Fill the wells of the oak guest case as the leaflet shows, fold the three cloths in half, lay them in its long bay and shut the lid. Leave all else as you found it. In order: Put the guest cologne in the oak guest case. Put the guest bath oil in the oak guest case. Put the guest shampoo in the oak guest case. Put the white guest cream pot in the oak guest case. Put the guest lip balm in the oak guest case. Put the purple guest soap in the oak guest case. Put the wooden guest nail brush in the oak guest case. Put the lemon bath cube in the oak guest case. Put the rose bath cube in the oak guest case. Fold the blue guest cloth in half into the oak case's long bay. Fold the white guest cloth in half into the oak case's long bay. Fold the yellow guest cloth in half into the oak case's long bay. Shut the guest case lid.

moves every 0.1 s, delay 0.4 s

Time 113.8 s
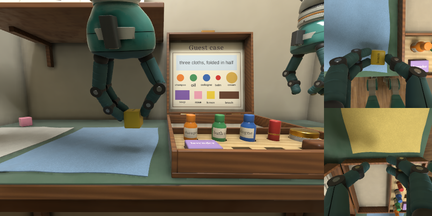C506 R592498332500600501500501400032t500475646i512524647m488524647e628462271 L492508305502593537600500494023t500520645i512480646m488480647e421452305 E500507

L540500495499499500500
L540501496499498500500
L539501497
L539500497499499499500
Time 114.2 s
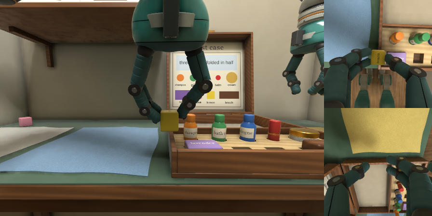C506 R592498332500600501500501400032t500475646i512524647m488524647e628462271 L509508301501594534600500497023t500520645i512480646m488480647e441452308 E500507

L538501498
L537503499
L535506499
L530509499
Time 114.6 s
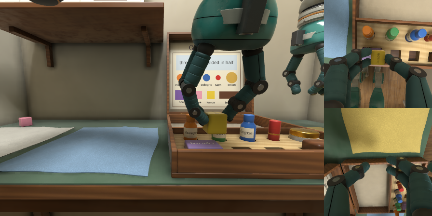C506 R592498332500600501500501400032t500475646i512524647m488524647e628462271 L524509300500594533600501499023t500520645i512480646m488480647e454452307 E500507

L524511500
L517512500500500500500
L510512500
L505508500
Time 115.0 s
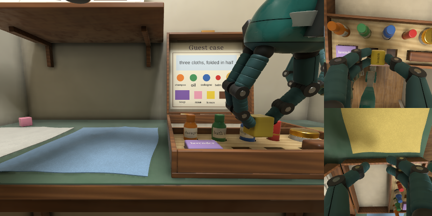C506 R592498332500600501500501400032t500475646i512524647m488524647e628462271 L542510299500595532600500499023t500520645i512480646m488480647e472454303 E500507

L501503500500500499500
hold
hold
hold
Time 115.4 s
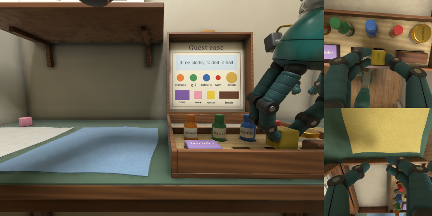C506 R592498332500600501500501400032t500475646i512524647m488524647e628462271 L548515299500595532600501499023t500520645i512480646m488480647e477456301 E500507

L500501501
L499502502499501501500
L499503502
L500503501
L500503500
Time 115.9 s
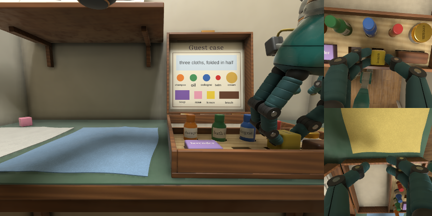C506 R592498332500600501500501400032t500475646i512524647m488524647e628462271 L548516299500595532600500499023t500520645i512480646m488480647e477457302 E500507

L500502500
L500503500
L500503500
L500503499
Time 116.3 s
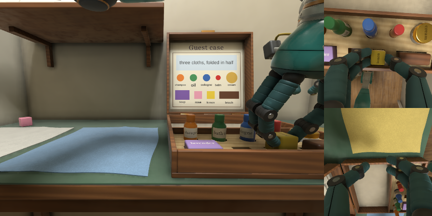C506 R592498332500600501500501400032t500475646i512524647m488524647e628462271 L548517299500595531600501499023t500520645i512480646m488480647e476457302 E500507

L500503499
hold
hold
hold
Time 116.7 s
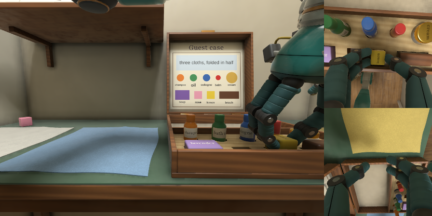C506 R592498332500600501500501400032t500475646i512524647m488524647e628462271 L548518299500595531600501499023t500520645i512480646m488480647e476458302 E500507

Lt500495499i500504499m500505499
Lt500499500i500501500m500501500
Lt500501500i500498500m500498500
Lt500503500i500497500m500497500
Lt500503500i500496500m500496500
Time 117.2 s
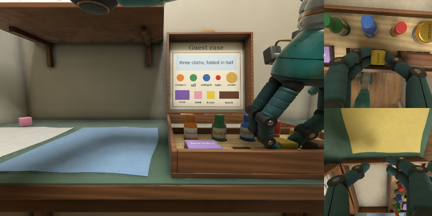C506 R592498332500600501500501400032t500475646i512524647m488524647e628462271 L548519299500595531600501499023t500520645i512480646m488480647e477458302 E500507

hold
Lt500502500
hold
hold
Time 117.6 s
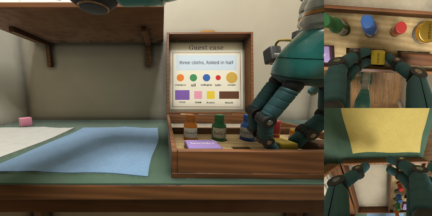C506 R592498332500600501500501400032t500475646i512524647m488524647e628462271 L548519299500595531600501499028t500523646i512478647m488478647e477458302 E500507

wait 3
L500492500
L499484499
L495477499
L491476499501499500500
L494484500e496487499
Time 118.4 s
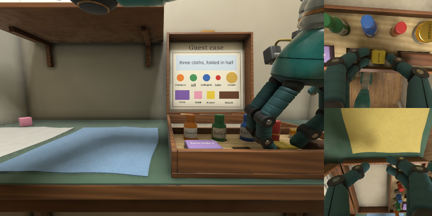C506 R592498332500600501500501400032t500475646i512524647m488524647e628462271 L548519299500595531600501499033t500526646i512475647m488475647e477458302 E500507

L498494500
hold
hold
L484497502500497500500t500504500i500496500m500496500
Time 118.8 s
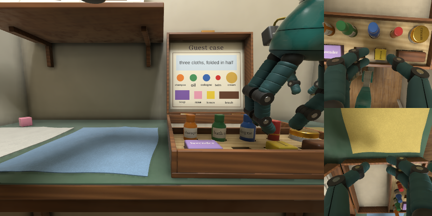C506 R592498332500600501500501400032t500475646i512524647m488524647e628462271 L546510299500595532600500499033t500526646i512475647m488475647e475454302 E500507

L468493504501495500500
L460493506502496500500t500504500
L460495506501497500500
L461496506501496500500
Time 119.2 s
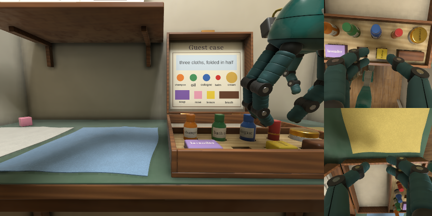C506 R592498332500600501500501400032t500475646i512524647m488524647e628462271 L546509299500595532600501500033t500526646i512475647m488475647e474452302 E500507

L462497506501496500500
L462498507501496501500
L462499508501496501500
L462500511502495501500
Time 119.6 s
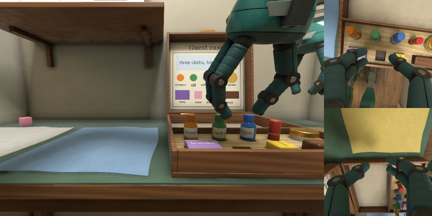C506 R592498332500600501500501400032t500475646i512524647m488524647e628462271 L530506301498594534600500506041t500530646i512471647m488472647e460450306 E500507

L464501514502493501500
L467503518502492501500
L469505523502492501500
L471507526502492501500e474503496
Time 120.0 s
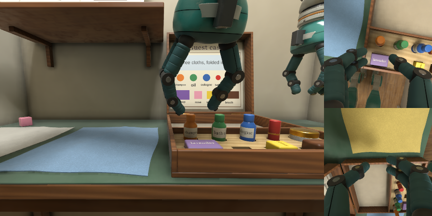C506 R592498332500600501500501400032t500475646i512524647m488524647e628462271 L513505304496594535599500512042t500530646i512471647m488472647e445450307 E500507

L473508528502492501500e476501495
L475508529502493501500e478505496
R500500500 L476508530502493501500e479506496
L476508529503493500500
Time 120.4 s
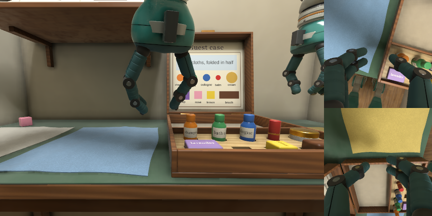C506 R592498332500600501500501400032t500475646i512524647m488524647e628462271 L499506312491592537598500522042t500530646i512471647m488472647e431451307 E500507

L474509529503493501500
L473508527502493501500
L473508526502492500500
L471507524502491500500
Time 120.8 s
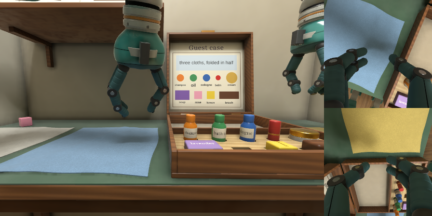C506 R592498333500600501500501400032t500475646i512524647m488524647e628462272 L486510326485591539594501534042t500530646i512471647m488472647e418453304 E500507

L468507522501491500500
L467506520500491500500
L467506519500491500500
L467506519500490500500
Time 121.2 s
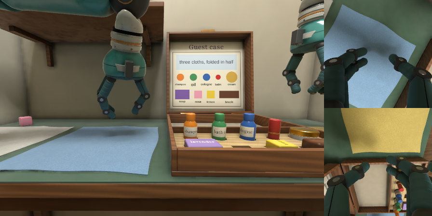C506 R592497333500600501500501400032t500475646i512524647m488524647e628462272 L475513337481590540590500543042t500530646i512471647m488472647e413455303 E500507

L466506519499490499500
L465505518499490499500e486500492
L465504516500491500500
L465504514500491500500
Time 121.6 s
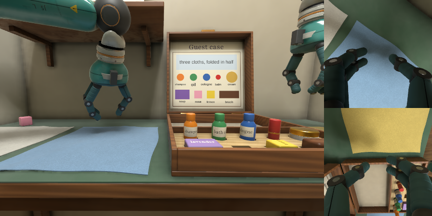C506 R592498333500600501500501400032t500475646i512524647m488524647e628462272 L461516346476590537583500555042t500530646i512471647m488472647e405457299 E500507

L463505512499490499500
L462502509499491499500
L461501506500492499500
L461501504500494499500
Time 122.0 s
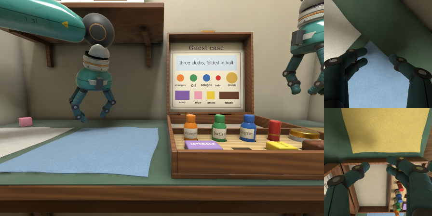C506 R592498332500600501500501400032t500475646i512524647m488524647e628462271 L446519353471590532574500567042t500530646i512471647m488472647e399459296 E500507

L461501503499495499500
L462500503499495499500
L460500503499495499500
L461501502499496499500e489496488
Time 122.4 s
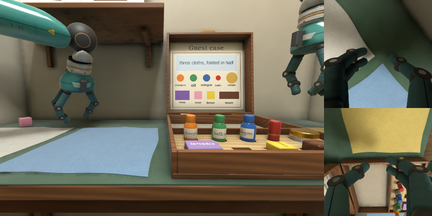C506 R592498332500600501500501400032t500475646i512524647m488524647e628462271 L429520357468591527564500577042t500530646i512471647m488472647e393460291 E500507

L462501503499496498500
L463500504499496498500
L465501505499496498500
L469501507499498498500
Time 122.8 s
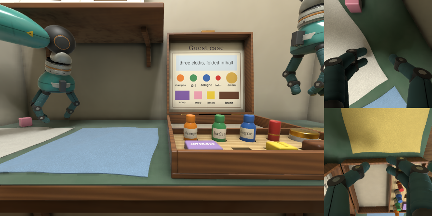C506 R592498332500600501500501400032t500475646i512524647m488524647e628462271 L410521359468592522558500582042t500530646i512471647m488472647e385459284 E500507

L474502508499499498500
L480502508499499498500
L485502507499499498500
L491501504
